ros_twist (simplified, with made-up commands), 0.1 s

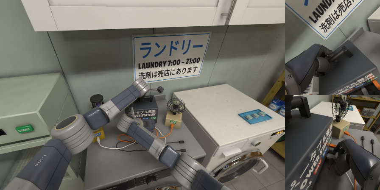R 642 -71 870, 52 2 -85, 5 -100 1, 4, tips 17 33 107, 18 59 109, 6 45 63, -10 43 55, -22 42 51. L 737 -43 998, 19 3 -98, -98 2 -19, 0, tips 17 -45 123, 27 -50 124, 5 -43 122, -12 -47 122, -27 -56 109. Base. Camera 121 -6 1463, 82 -6 -57, -8 -100 0

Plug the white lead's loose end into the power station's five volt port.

right_twist: {linear: {x: 0.023, y: 0.002, z: 0.001}, angular: {x: 0.00, y: 0.00, z: -0.04}}
right_gripper: {position: 0.000}
right_thumb: {thumb_x: 0.000, thumb_y: 0.000, thumb_z: 0.000}
right_index: {index_x: 0.003, index_y: -0.013, index_z: -0.001}
right_middle: {middle_x: 0.000, middle_y: 0.000, middle_z: 0.000}
right_ring: {ring_x: 0.000, ring_y: 0.000, ring_z: 0.000}
right_little: {little_x: 0.000, little_y: 0.000, little_z: 0.000}
left_twist: {linear: {x: -0.009, y: -0.005, z: -0.040}, angular: {x: -0.01, y: 0.05, z: 0.05}}
left_gripper: {position: 0.000}
left_thumb: {thumb_x: 0.000, thumb_y: 0.000, thumb_z: 0.000}
left_index: {index_x: 0.000, index_y: 0.000, index_z: 0.000}
left_middle: {middle_x: 0.000, middle_y: 0.000, middle_z: 0.000}
left_ring: {ring_x: 0.005, ring_y: 0.019, ring_z: -0.010}
left_little: {little_x: 0.011, little_y: -0.002, little_z: -0.003}
cmd_vel: {linear: {x: 0.000, y: 0.000}, angular: {z: 0.00}}
